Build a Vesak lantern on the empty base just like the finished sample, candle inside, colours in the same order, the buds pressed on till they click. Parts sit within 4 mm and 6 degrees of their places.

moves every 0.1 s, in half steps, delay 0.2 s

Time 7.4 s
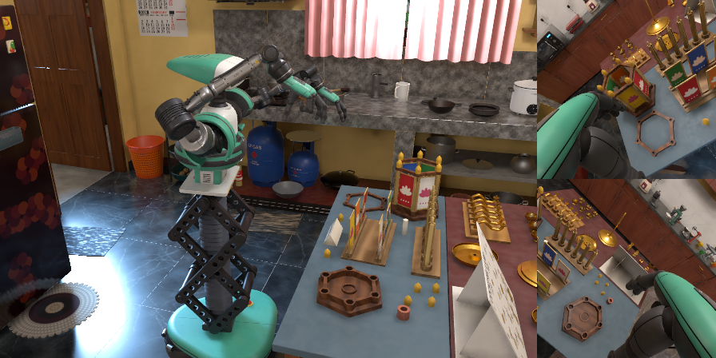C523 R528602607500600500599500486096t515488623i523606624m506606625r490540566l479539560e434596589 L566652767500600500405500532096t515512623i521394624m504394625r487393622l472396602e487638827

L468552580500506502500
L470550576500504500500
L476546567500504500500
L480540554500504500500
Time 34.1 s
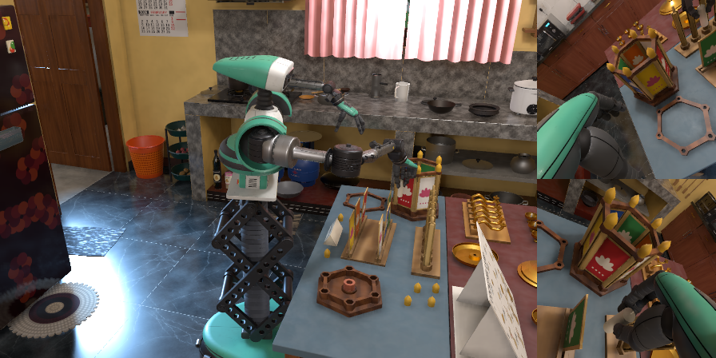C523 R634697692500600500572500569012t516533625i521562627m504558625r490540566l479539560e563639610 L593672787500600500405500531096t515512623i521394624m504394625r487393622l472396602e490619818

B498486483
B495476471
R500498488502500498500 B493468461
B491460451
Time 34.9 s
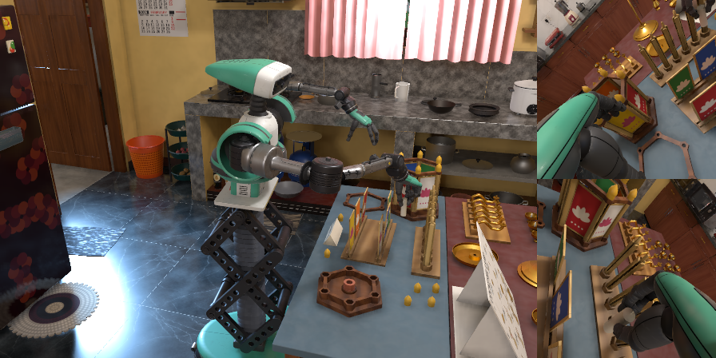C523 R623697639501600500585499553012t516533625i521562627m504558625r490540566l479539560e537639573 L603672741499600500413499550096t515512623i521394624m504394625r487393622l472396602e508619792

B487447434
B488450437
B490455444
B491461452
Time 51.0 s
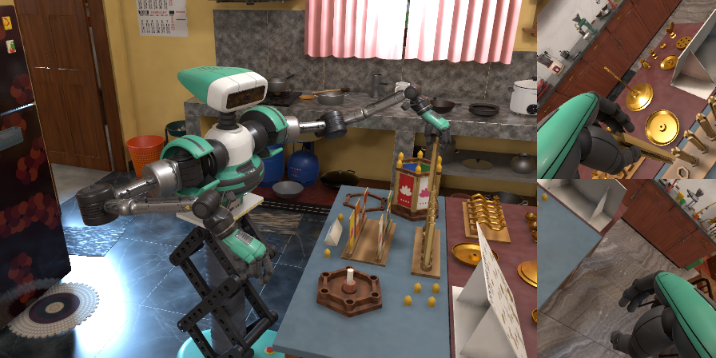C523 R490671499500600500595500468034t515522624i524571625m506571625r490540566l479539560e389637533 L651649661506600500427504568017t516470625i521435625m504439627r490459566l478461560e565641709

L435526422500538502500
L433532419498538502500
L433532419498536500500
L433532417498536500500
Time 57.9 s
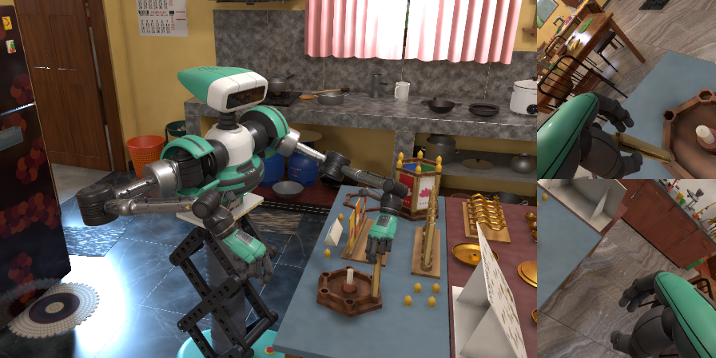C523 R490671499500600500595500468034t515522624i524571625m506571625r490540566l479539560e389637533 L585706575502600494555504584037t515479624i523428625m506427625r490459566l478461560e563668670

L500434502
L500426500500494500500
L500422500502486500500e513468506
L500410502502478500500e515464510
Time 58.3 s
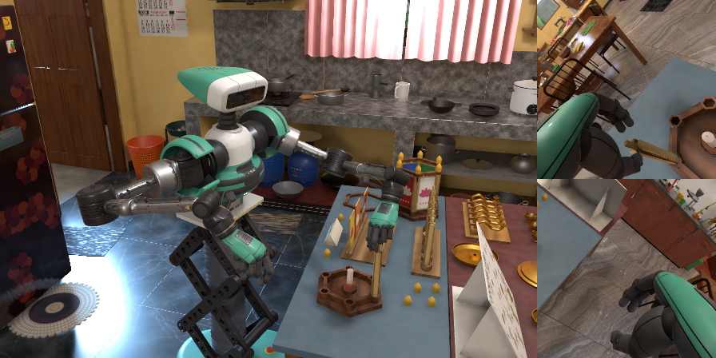C523 R490671499500600500595500468034t515522624i524571625m506571625r490540566l479539560e389637533 L585692575502600494553504584038t515480624i523427625m506427625r490459566l478461560e565663670

L503402507500474500500e514462512
L515410520500468500500
L529428535500464500500
L543450551500462500500
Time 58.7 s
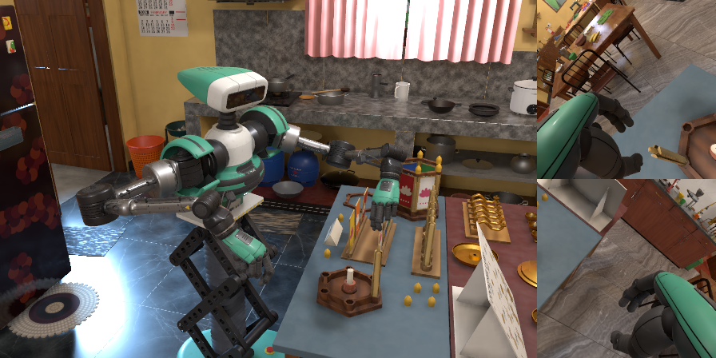C523 R490671499500600500595500468034t515522624i524571625m506571625r490540566l479539560e389637533 L587673577504600495536503593038t515480624i523427625m506427625r490459566l478461560e568656673

L552466560500464500500
L559480567500464502500
L562488570500464502500
L566494574500462500500
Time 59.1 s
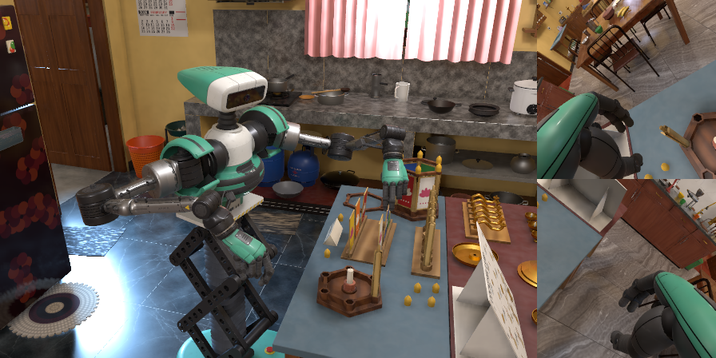C523 R490671499500600500595500468034t515522624i524571625m506571625r490540566l479539560e389637533 L597665590504600496510504599038t515480624i523427625m506427625r490459566l478461560e569653684

L565498576500462500500
L565498576500464500500
L566498574500464500500e492486553
L565498576500464500500
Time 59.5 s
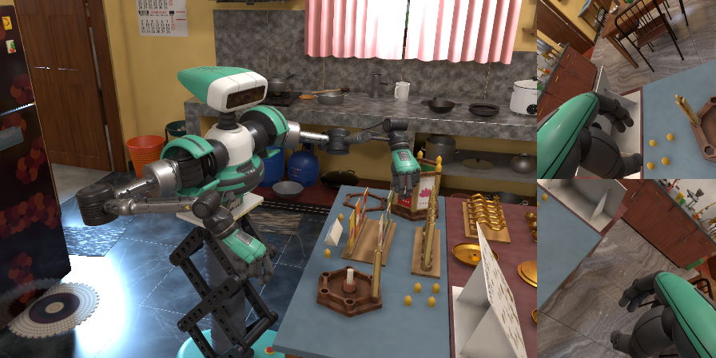C523 R490671499500600500595500468034t515522624i524571625m506572625r490540566l479539560e389637533 L611664606505600496482505598038t515480624i523427625m506427625r490459566l478461560e567652696

L567498577500462500500
L567498577502462500500
L566498574502464500500
L566498574500464500500
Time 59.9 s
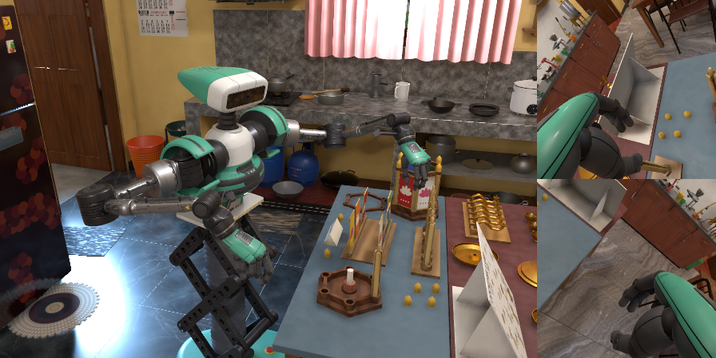C523 R490671499500600500595500468034t515522624i524571625m506571625r490540566l479539560e389637533 L624664623506600498456504590038t515480624i523427625m506427625r490459566l478461560e565650706

L567498577500462500500
L565498576500462500500
L564502572500464498500
L562510570500464498500
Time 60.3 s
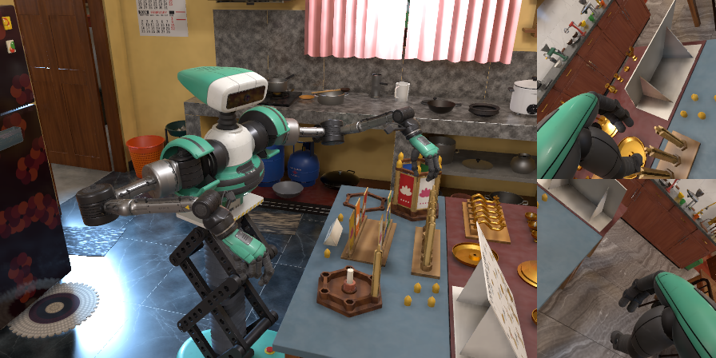C523 R490671499500600500595500468034t515522624i524571625m506571625r490540566l479539560e389637533 L638663639505600499433504574038t515480624i523427625m506427625r490459566l478461560e564648711

L557518565502462500500
L550532556502462500500
L544546547500464500500e495502509
L533564539500464500500
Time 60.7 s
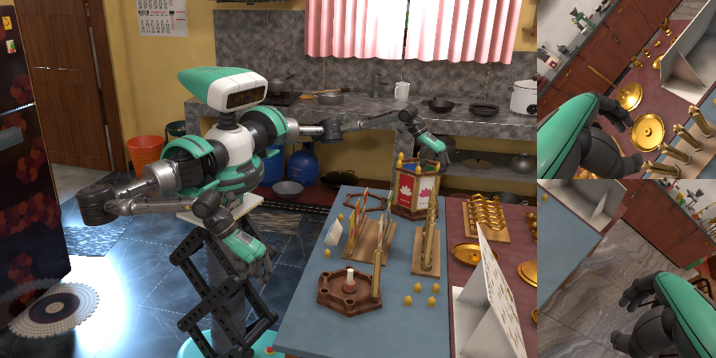C523 R490671499500600500595500468034t515522624i524571625m506571625r490540566l479539560e389637533 L650667653505600501416504553038t515480624i523427625m506427625r490459566l478461560e563648712

L524572530500466498500
L514576516502470498500
L507568507500476500500
L502554500500484500500
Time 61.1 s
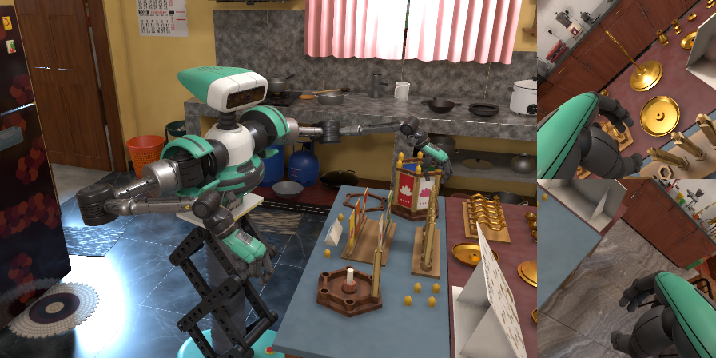C523 R490671499500600500595500468034t515522624i524571625m506571625r490540566l479539560e389637533 L655682660505600502405504531038t515480624i523427625m506427625r490459566l478461560e562651714

L500538500500490498500
L500518500
hold
hold
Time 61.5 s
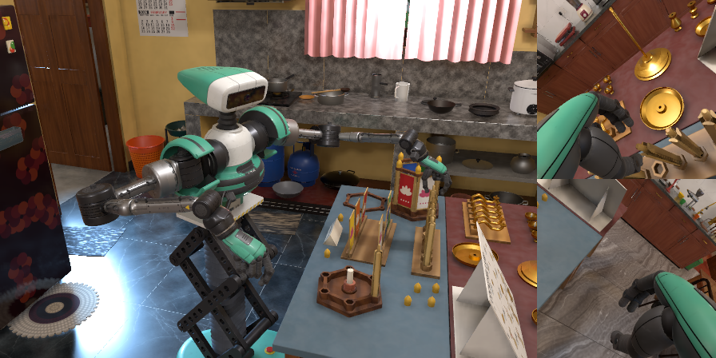C523 R490671499500600500595500468034t515522624i524571625m506571625r490540566l479539560e389637533 L656690660505600503403505523038t515480624i523427625m506427625r490459566l478461560e561653714

hold
L500516500500500502500
L500532500
L500546500
L500550500
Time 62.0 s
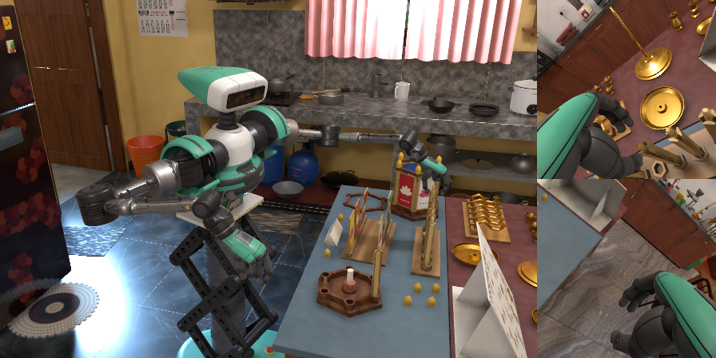C523 R490671499500600500595500468034t515522624i524571625m506571625r490540566l479539560e389637533 L656692660505600502403504523038t515480624i523427625m506427625r490459566l478461560e561654713

L500550500
L500548500
L500538500
L500528500
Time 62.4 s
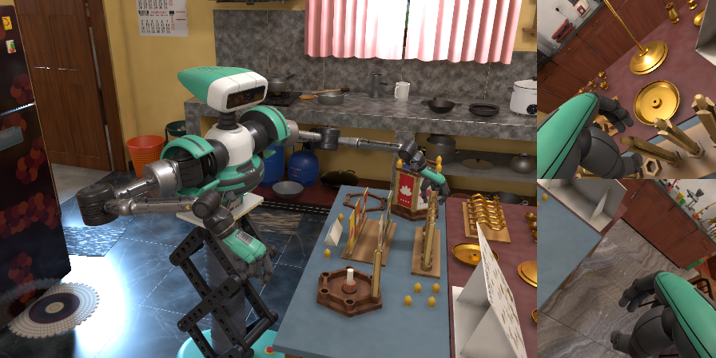C523 R490671499500600500595500468034t515522624i524571625m506571625r490540566l479539560e389637533 L656703660505600502403504523038t515480624i523427625m506427625r490459566l478461560e560657713

L500514500
hold
hold
Lt501493500i498504500m498505500
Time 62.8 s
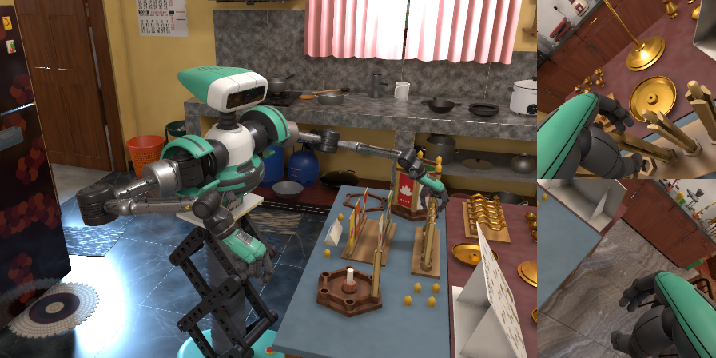C523 R490671499500600500595500468034t515522624i524571625m506571625r490540566l479539560e389637533 L656708660505600503403504523038t515480624i523427625m506427625r490459566l478461560e560659712

Lt501491500m498504501
L500500502t501491500m498504501
Li499504500m499504501
Lt500498500i500504500m499504501
Li500504500m500504501
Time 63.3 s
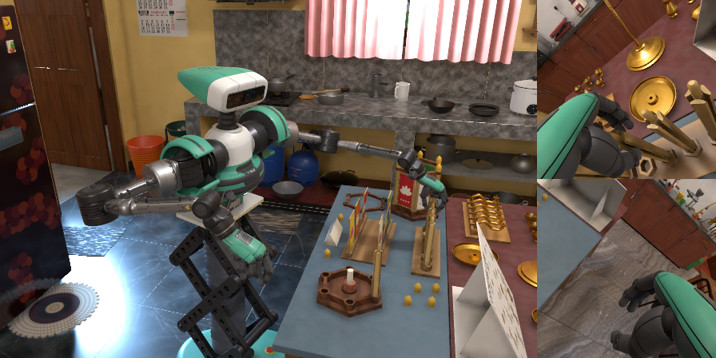C523 R490671499500600500595500468034t515522624i524571625m506572625r490540566l479539560e389637533 L656708661505600503403504523025t516471624i521431625m504431626r490459566l478461560e560659712

Lm500504500
Lm500505500
Lm500506499
Lm500506499
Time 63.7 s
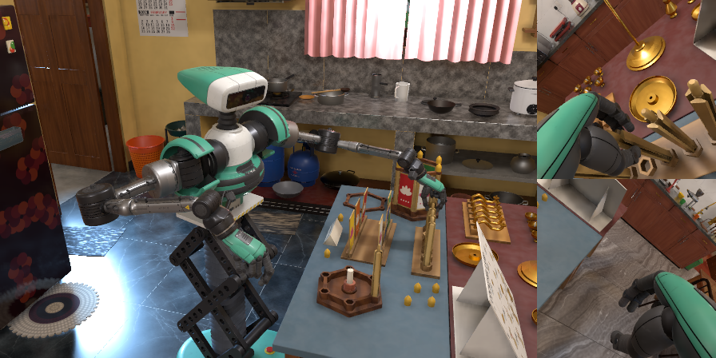C523 R490671499500600500595500468034t515522624i524571625m506571625r490540566l479539560e389637533 L656708661505600503403504523020t516470624i521435625m504436627r490459566l478461560e560659712

Lm500506498
Lt499497500
L500496500t499495500
L500480500502498500500t499493499
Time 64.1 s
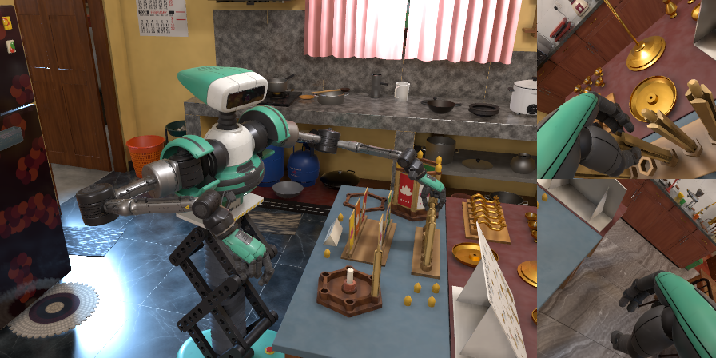C523 R490671499500600500595500468034t515522624i524571625m506571625r490540566l479539560e389637533 L656708661505600503403504523019t516472625i521435625m503440627r490459566l478461560e560658712

L500464500t499492499
L500460500
L500466500
L500480500e501488504
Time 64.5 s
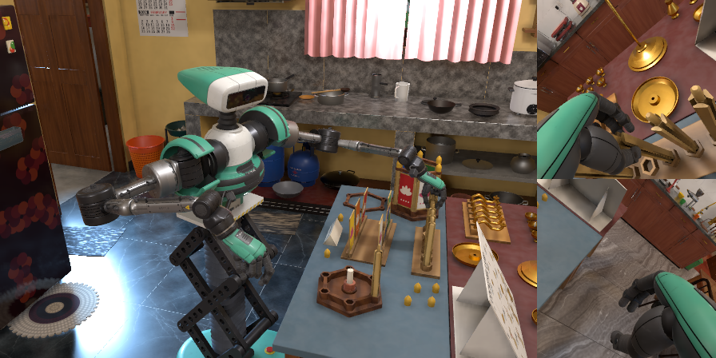C523 R490671499500600500595500468034t515522624i524571625m506572625r490540566l479539560e389637533 L656703661505600503403504522018t516470625i521435625m503440627r490459566l478461560e560657713

hold
L500498500
hold
L500496500
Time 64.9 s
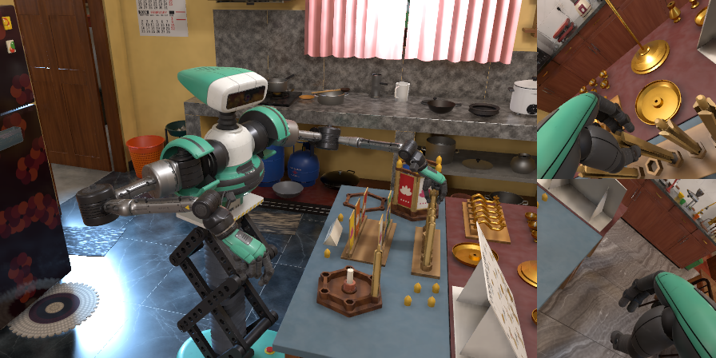C523 R490671499500600500595500468034t515522624i524571625m506571625r490540566l479539560e389637533 L656700661505600503403504522017t516469625i521435625m503439627r490459566l478461560e561655713

L500480500
L500460500
L500438500
L500422500
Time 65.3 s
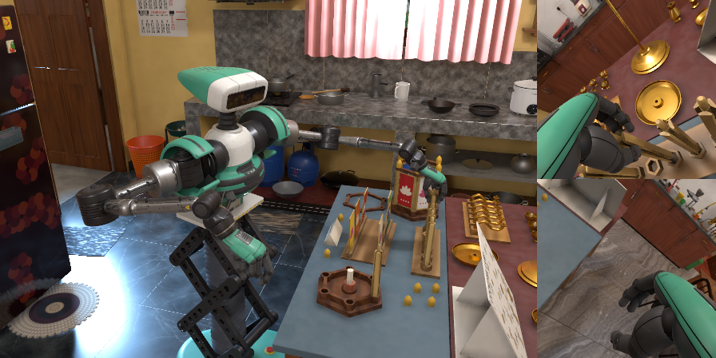C523 R490671499500600500595500468034t515522624i524571625m506572625r490540566l479539560e389637533 L656697661504600503403504522017t516469625i521435625m503439627r490459566l478461560e561654713

L500404500
L498394500
L496390497
L493390493502504500500
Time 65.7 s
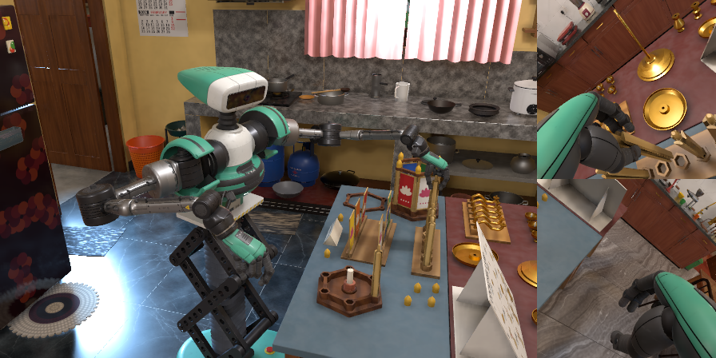C523 R490671499500600500595500468034t515522624i524571625m506571625r490540566l479539560e389637533 L656680660505600503403504522017t516469625i521435625m503439627r490459566l478461560e563650712

L480394483502508500500
L466404469500512500500e510468485
L447430452500520500500
L431460437500528502500
